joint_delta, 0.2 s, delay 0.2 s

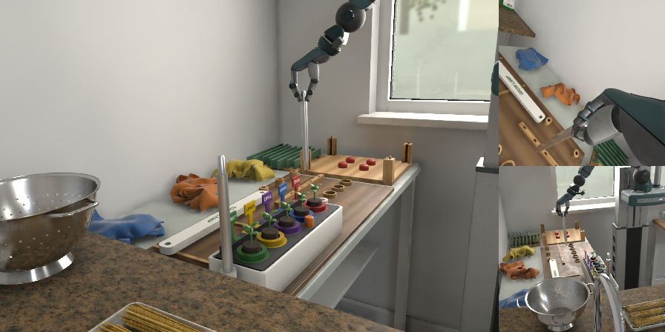R joints 82 30 114 -3 -1, 153 -556 314, -1 -4 -100, 16 -99 4, 3, tips 15 39 124, 21 57 126, 5 57 125. Torso joints 824. Base. Camera 1188 -27 427, -79 -56 -26, -57 82 -4

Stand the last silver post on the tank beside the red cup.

R401437584470498497t501511497i499493498m500497499 B500500500
